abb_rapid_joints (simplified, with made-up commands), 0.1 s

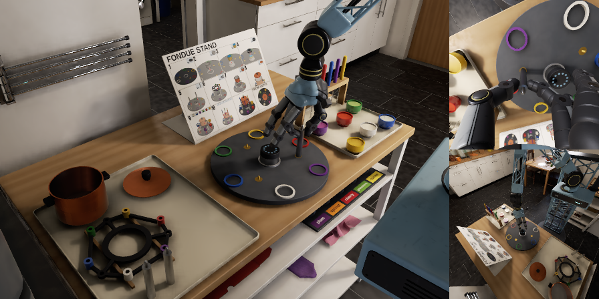R joints 64 48 46 120 -59 38 -38, 555 -247 110, 1 1 -100, 48 88 1, 11, tips 0 -20 175, 30 102 173, 0 14 176, -30 97 175. Torso joints 645. Camera 71 637 727, 55 -61 -57, -74 -67 0
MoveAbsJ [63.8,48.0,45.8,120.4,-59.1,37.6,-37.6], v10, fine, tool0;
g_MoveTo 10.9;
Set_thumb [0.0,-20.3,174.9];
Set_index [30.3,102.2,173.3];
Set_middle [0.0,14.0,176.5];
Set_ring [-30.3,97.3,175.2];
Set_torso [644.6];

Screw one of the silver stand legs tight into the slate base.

MoveAbsJ [60.4,45.1,41.2,121.0,-54.9,34.2,-17.5], v200, fine, tool0;
g_MoveTo 0.0;
Set_thumb [0.0,1.7,165.9];
Set_index [30.3,100.1,173.6];
Set_middle [0.0,-17.0,160.4];
Set_ring [-30.3,95.0,176.0];
Set_torso [643.4];
